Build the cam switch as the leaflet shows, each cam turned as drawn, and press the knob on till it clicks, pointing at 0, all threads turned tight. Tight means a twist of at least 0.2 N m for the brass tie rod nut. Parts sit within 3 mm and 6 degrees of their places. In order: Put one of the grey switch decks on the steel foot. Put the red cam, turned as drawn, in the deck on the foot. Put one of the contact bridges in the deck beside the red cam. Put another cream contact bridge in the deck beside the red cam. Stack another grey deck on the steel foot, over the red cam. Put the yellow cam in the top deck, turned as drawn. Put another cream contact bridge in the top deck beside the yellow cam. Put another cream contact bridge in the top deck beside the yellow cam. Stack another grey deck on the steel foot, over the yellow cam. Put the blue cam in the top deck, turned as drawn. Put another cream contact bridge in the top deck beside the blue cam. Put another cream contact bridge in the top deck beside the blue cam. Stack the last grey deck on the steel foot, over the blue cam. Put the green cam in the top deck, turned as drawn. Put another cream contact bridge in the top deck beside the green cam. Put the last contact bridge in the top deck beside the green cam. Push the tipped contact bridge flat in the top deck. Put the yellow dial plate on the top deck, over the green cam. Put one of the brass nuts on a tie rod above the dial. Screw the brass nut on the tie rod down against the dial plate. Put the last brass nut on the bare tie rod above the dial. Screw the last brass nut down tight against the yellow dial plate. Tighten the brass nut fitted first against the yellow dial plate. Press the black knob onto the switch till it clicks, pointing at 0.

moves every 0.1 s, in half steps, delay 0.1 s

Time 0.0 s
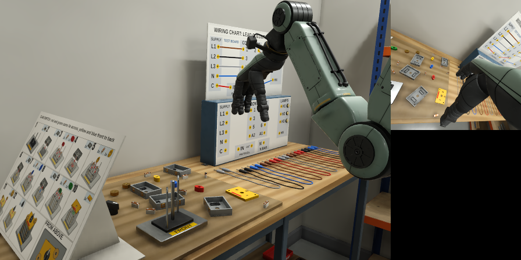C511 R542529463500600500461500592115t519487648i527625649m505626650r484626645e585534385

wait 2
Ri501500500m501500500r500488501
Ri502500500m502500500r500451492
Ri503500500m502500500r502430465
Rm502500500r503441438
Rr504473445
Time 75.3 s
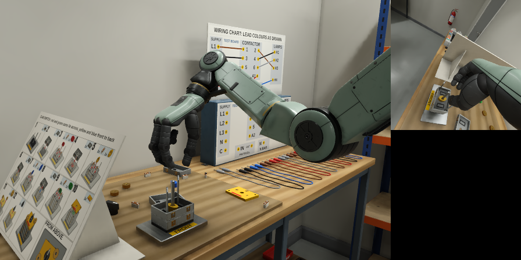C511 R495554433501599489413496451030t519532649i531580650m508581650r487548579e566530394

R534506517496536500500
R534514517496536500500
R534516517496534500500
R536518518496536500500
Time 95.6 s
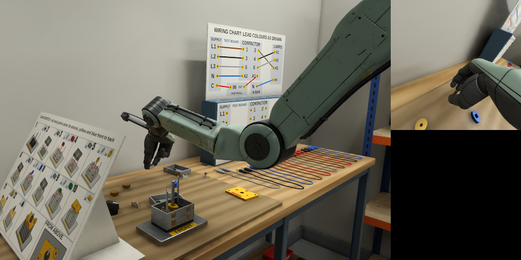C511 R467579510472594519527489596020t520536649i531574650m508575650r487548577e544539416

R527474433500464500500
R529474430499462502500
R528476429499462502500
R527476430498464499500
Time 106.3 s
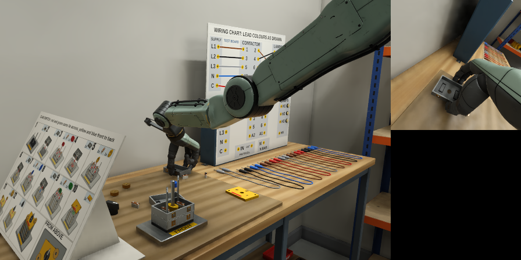C511 R491592535487598512567499575063t520516649i531596650m508600650r487548579e536517439

hold
Rt500499500i499500500m500495500
Rm500495500
hold
Rm500495500
Rm500495500
hold
Rm500494500
Rt500504500i500498500m500498500
Rt500511499i500495499m499494499r500500498
Rt501518498i500491499m499491498r500500496
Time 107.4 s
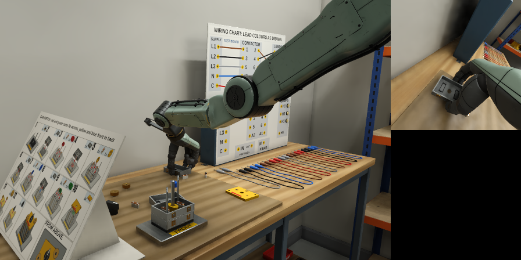C511 R491592535487598512566499575058t519518649i530594650m509597650r487548579e536517439

Rt501518498i500490499m499490498
Rt502518497i499488498m500490498r500500496
R499494497i499487498r500500497
R499484497r500500497
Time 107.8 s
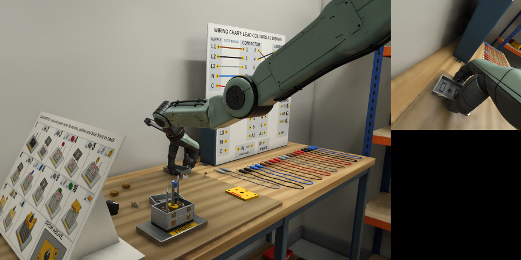C511 R491592535487598512566500575055t519520649i531594650m508595649r487548574e536517439

R501476498i499488499r500501497
R504476497
R503484499t502519497r500501497
hold
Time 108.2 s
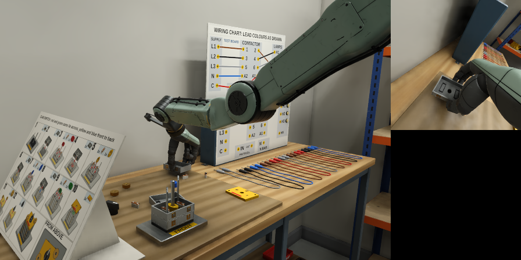C511 R491588534487598512566500575055t519520648i531593650m508594649r487550571e538520438

Rt502518497r500501497
Ri499489499m500493499
R501496498500498500500t502516498i499490499r500502499
R502484487500494500500m500494499
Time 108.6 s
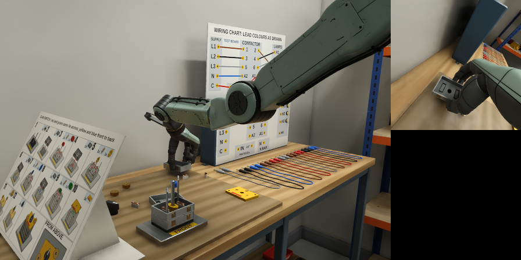C511 R491588534487598512566500575055t519520648i531593650m509594650r487551568e538519438

R502474474500490500500t502514498
R500472460500486500500t502513498i499492498m499495499
R501474454500482500500t502512499i499492499
R502478452500478500500t501512499m500496500
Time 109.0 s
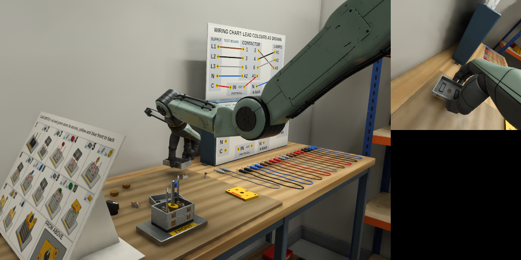C511 R491582528486598511560500580055t520519649i531593650m508594650r487552568e542528432

R502478443500476500500t501515498i499491499m500494499
R502476434500472500500t501517498i499490499
R502474427498470499500t501515498
R503474420498466499500t501514498i499491499m500495499
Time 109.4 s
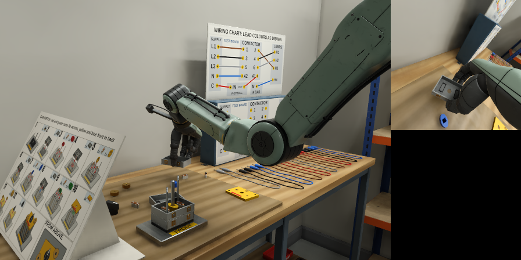C511 R492577515484598508543500590055t520519649i531593650m508594650r487552568e549539421

R502474413498464499500t501513498
R503474411498464499500t501512498i499492499m500496499
R503472411500462500500
R503474411497462501500
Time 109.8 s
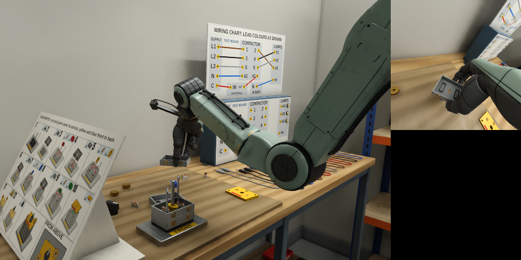C511 R492571495483598504517499599056t520519649i530593650m508594650r487552568e558548409

R501474411497462501500t501515498i499491499m500495499
R500474412498462499500t501516498i499490499m500494499
R502474413498462499500t501517498
R501474411497462501500t501516498
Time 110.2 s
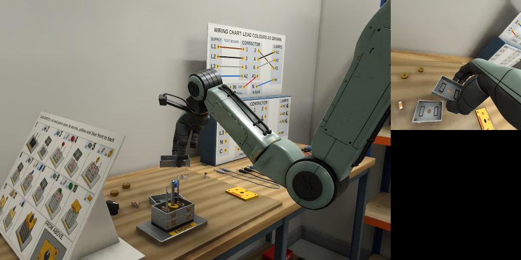C511 R493564473483599498485499599055t520519648i530593650m508594650r487552568e567555398

R501474411497464501500t502515498m500495499
R500474412498464499500t501513498i499492498
R500478412498462499500t501512499i499492499m500496500
R500482412498462499500
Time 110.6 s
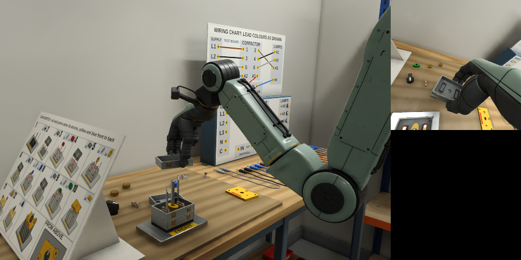C511 R494559454484599494458499591056t520519649i530593650m508594650r487552568e573557391

R500488412497462501500t501514498i499491499m500495499
R502498418496466500500
R501508433498472499500t501513498i499492499
R498520456498480499500m500496499
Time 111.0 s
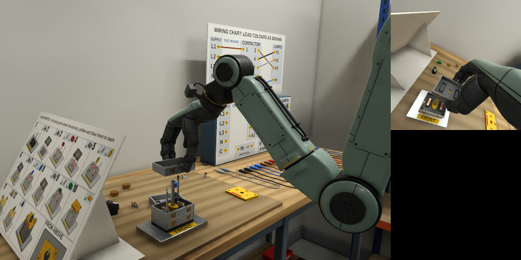C511 R495557437486599490439499579055t520519649i530593650m508594650r487552568e577558386

R498526477497488501500
R499516493t501514498i499491499m500495499
Rt501515498
R500500500
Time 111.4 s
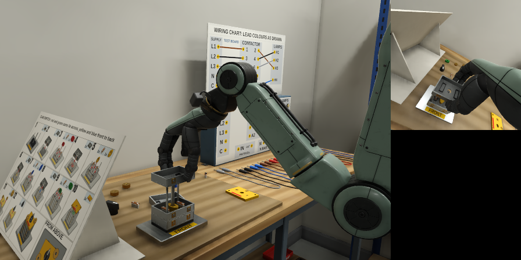C511 R494561433487598489433500574055t520519649i530593650m508594650r487552568e582559383

hold
Rt501514498
R498500499500498500500
R499502497
R501508498500498500500
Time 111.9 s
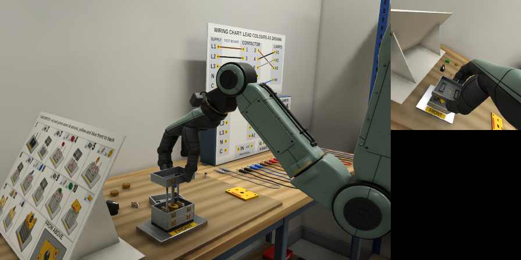C511 R494561433487598488432500574055t519519649i530593650m508594650r487552568e582559383

R500512500
R500514500
R500520500
R500532500
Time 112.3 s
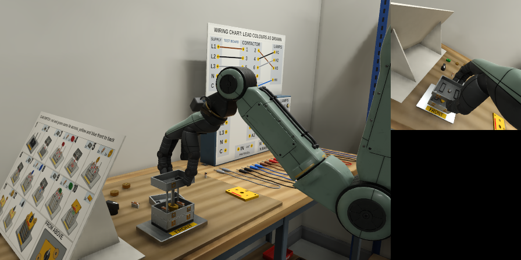C511 R494565432487598488432500573055t519519649i530593650m508594650r487552568e584559382

R500544500
R501550498
R501546498
R500532500
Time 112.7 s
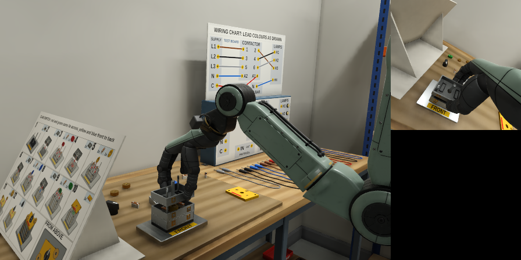C511 R494575432487598488432500573055t519519649i530593650m508594650r487552568e589560378

R500518500t501508499i500494499m500497499
R500508500t500501500i500499500m500499500
Rt500499500i500501500m500501500
hold
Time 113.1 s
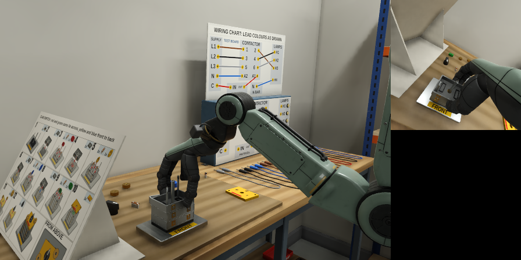C511 R494577432487598488432499573058t519518649i530594650m508595650r487552568e590560378

R500502500i500501500m500501500
Rt500499500i500501500m500502500
Rt500496500i500505500m500505500
Rt500493500i500506500m500505500r500498505
Rt500495500i500504500m500503500r500497508
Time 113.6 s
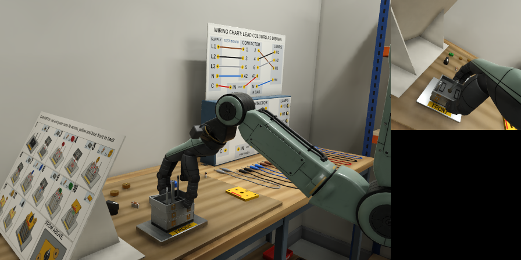C511 R494577432487598488432500573062t519516649i530596650m508597650r487552568e590560378

Rt500498500r500497508
Rr500499506
Rr500500504
hold
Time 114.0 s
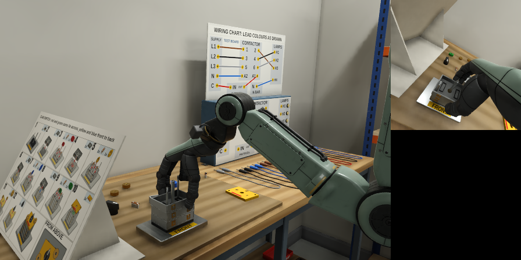C511 R494577432487598488432500573070t519512649i530600650m508600650r487548577e590560378

hold
R500482500r500500501
R500460500
R500442504500498500500
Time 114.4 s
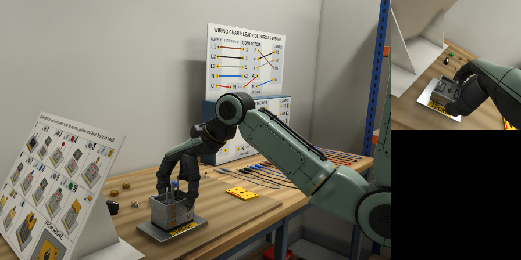C511 R494576432487598488432500573070t519512649i530600650m508600650r487549579e589560378

R499440511500494500500
R495464536501484498500
R494496560502474496500t500502500i500499500m500498500
R494514573502468496500t500506500i500495500m500495500
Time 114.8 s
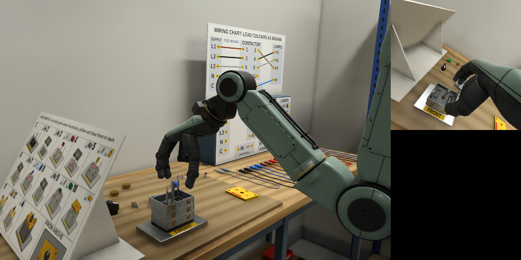C511 R494565438489599488426499567069t519512649i530600650m508600650r487549580e580559386

R492518577503466499500t500509500i500492500m500492500
R492518577503466499500t500511500i500490500m500490500
R492518577503466499500t500511500i500489500m500489500
R494518578504466500500t500510500i500489500m500489500
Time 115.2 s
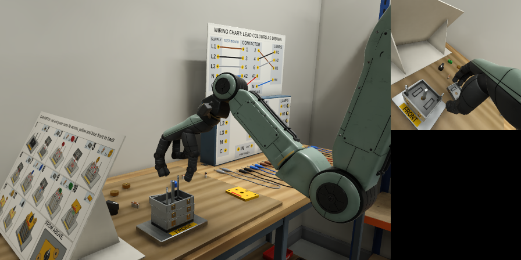C511 R492569452493599487412500548053t519520649i530592650m508592650r487549580e575557395

R493520580504466500500t500508500i500495500m500495500
R493520580504464500500t500502500i500495500m500496500
R493520580504464500500t500502500m500498500
R493520580505466498500t500503499i500496499m500497499r500500499
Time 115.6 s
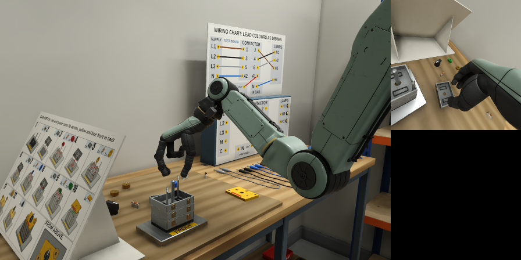C511 R491573470497599488403500523034t519530649i530583650m508583650r487549580e568551410

R492518577504466500500t500501500i500499500m500499500r500499500
R492518572504468500500t500501500
R494518569504470500500r500500501
R493516562504472500500
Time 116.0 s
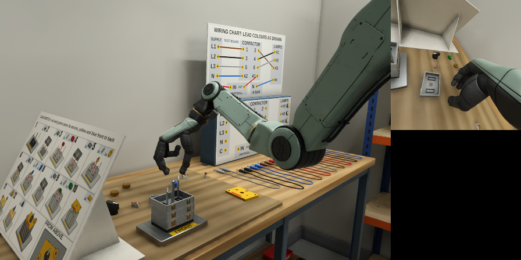C511 R489578488501600490400500494030t519532648i530580650m508581650r487548580e560539431

R496514556504474500500
R497514550504478502500
R498512539504482502500
R497510528502486501500
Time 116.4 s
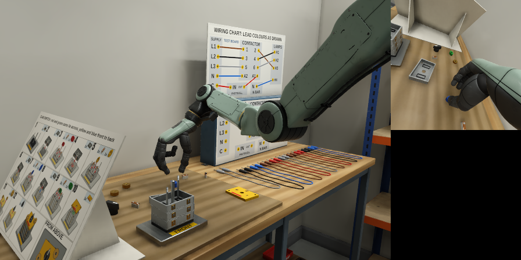C511 R488581499502600492403500476030t519532649i530580650m508581650r487548580e556529441

R499504515
R500500504
hold
hold
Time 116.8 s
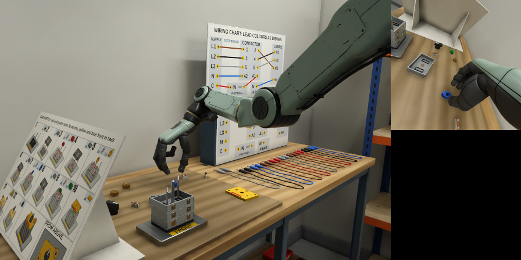C511 R487582504502600493405500470030t519532649i530580650m508581650r487548580e555523446

R501518498
R501534498
R501540498
R501536498503500499500
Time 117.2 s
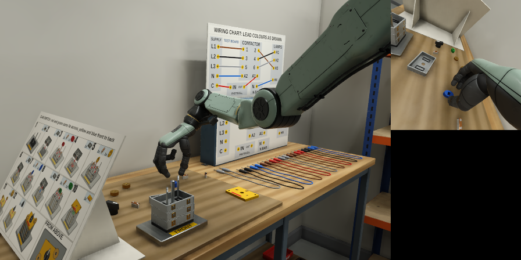C511 R488586503502600493404500471030t519532649i530580650m508581650r487548580e555524446

R501530498
R501522498
R500510500
hold
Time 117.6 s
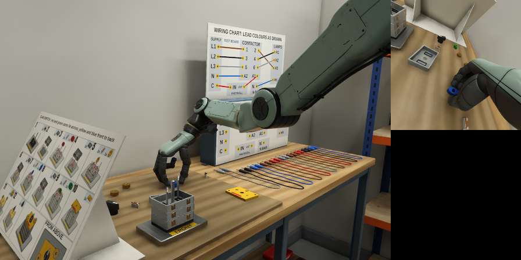C511 R488593503502600494404500470030t519532649i530580650m508580650r487548580e554524446

hold
Rt500501500i500498500m500499500
Rt500505500i500494500m500496500
hold
Rt500504500i500494500m500495500
